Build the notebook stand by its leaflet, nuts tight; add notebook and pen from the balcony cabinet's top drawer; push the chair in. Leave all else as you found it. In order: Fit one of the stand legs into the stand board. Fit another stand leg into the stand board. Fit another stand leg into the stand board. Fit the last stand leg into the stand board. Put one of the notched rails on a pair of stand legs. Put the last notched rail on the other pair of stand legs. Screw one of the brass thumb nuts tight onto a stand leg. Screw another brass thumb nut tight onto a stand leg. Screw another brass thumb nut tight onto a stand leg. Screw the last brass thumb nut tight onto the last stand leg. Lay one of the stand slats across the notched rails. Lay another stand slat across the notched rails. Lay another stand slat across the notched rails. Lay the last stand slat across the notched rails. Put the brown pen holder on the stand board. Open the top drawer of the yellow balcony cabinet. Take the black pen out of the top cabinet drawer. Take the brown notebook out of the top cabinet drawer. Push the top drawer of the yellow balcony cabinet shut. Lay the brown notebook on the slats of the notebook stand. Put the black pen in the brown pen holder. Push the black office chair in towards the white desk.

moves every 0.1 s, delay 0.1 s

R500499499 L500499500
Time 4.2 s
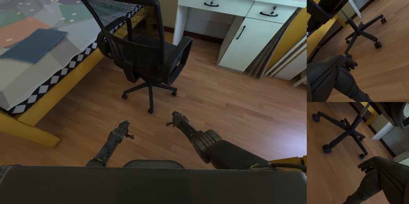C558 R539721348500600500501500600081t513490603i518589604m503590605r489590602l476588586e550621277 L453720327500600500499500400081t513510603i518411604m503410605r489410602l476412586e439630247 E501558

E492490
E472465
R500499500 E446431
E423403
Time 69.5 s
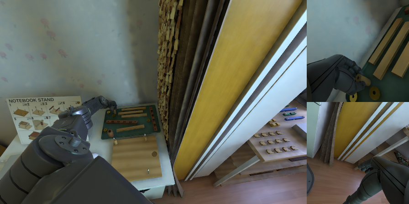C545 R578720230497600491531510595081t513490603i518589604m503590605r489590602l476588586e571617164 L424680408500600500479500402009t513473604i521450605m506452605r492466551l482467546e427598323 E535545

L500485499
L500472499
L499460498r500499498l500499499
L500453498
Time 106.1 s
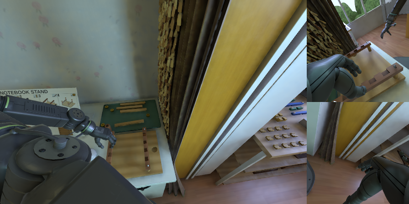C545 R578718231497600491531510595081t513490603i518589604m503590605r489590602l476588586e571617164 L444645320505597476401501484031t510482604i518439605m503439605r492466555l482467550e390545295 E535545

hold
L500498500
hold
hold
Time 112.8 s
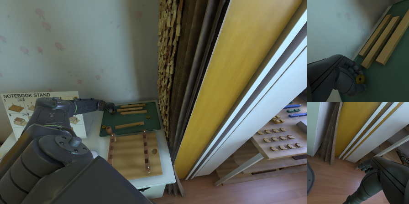C545 R578720231497600491531510595081t513490603i518589604m503590605r489590602l476588586e571618164 L424676400500600501479501402016t512477604i521448605m505449605r492465548l482466543e412585321 E535545

Lm500506498r500499499
hold
Li498510497
R500499499 L501497499
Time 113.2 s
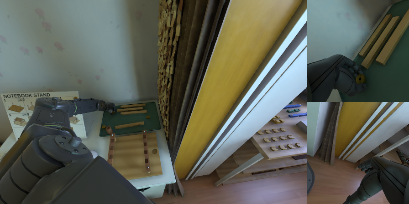C545 R578720231497600491531510595081t513490603i518589604m503590605r489590602l476588586e571618164 L424676400500600500479501402016t512477604i520447605m505449605r491464547l482465542e412585321 E535545

R500494499e500494499 L501492499e499495499
R500487499e500487500 L501485499e499488499
R501478499e501478500 L500476499e499479499
R501470499e501471498 L500469499e499470500
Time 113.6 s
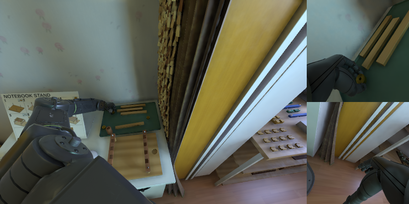C545 R578720230497600491531510595081t513490603i518589604m503590605r489590602l476588586e571617164 L424676400500600500479501402016t513477604i520447606m505449605r492464547l482465542e412585321 E535545

R501465499e502468497 L500463499e497465500
R500466499e502468497 L500464499e498466500
R500468499e501469498 L500467498e499468500
R500469499e501470499 L501468498e499469500
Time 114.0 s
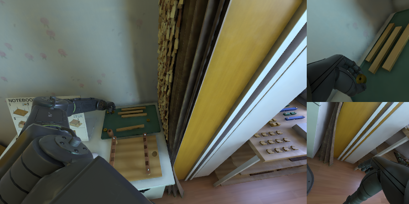C545 R579719231497600491531510595081t513490603i518589604m503590605r489590602l476588586e571617163 L424674400500600501480501402016t513477604i520447606m505449605r492464547l482465542e411583321 E535545

R500471499e500471500 L500471499e501471500
R500471499e500471500 L500470499e500471500
R500472499e499472501 L500471499e501472500
R500471499e500471500 L501469499e500470500
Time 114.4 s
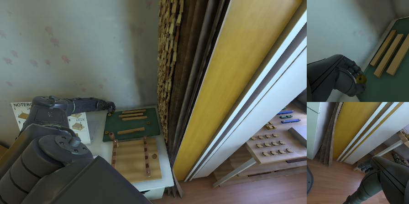C545 R578718230497600491531510595081t513490603i518589604m503590605r489590602l476588586e571616163 L424674400500600500480501402016t513477604i520447606m505449605r492464547l482465542e411583321 E535545

R500472499e500471500 L501470499e500471500
R500472499e500472500 L501471499e500472500
R500474499e499473501 L500473499e501474500
R500479499e497476504 L500478499e503479500
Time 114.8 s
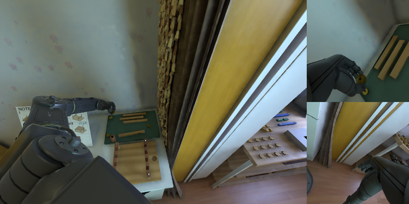C545 R578718230497600491531510595081t513490603i518589604m503590605r489590602l476588586e571616163 L424674400500600501479501402016t513477604i520447606m505449605r492464547l482465542e411583321 E535545

R500486499e498483504 L500485498e503486500
hold
hold
Lt501485495i498511496
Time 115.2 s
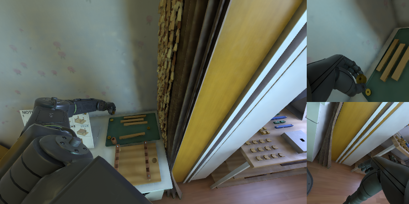C545 R578720230497600491531510595081t513490603i518589604m503590605r489590602l476588586e571618164 L424676400500600500479500402016t513477604i520447606m505449605r492464547l482465542e412585321 E535545

hold
hold
L501498493500501500500
L503499486
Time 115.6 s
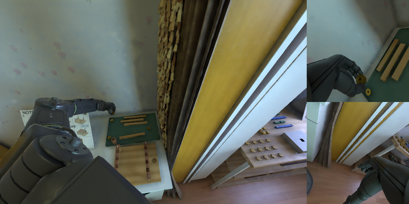C545 R578720230497600491531510595081t513490603i518589604m503590605r489590602l476588586e571617164 L424676400500600500479500402016t512477604i520448605m505449605r491464547l482465542e412585321 E535545

L504500480
L505501476499501500500
L505501475
L506502476499501500500
